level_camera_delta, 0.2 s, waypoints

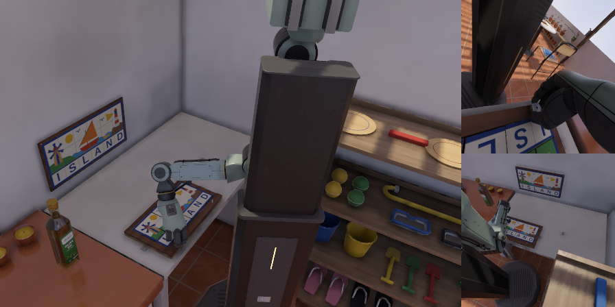R -113 1099 944, 1 100 1, 36 0 -93, 17, tips 18 38 148, 31 74 150, 8 74 149, -14 48 74. Base. Camera 1145, 5 59 81, 100 -8 0

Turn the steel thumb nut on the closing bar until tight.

R501500499500549501485t503516495i498492498m499494498r500501497 B500500500
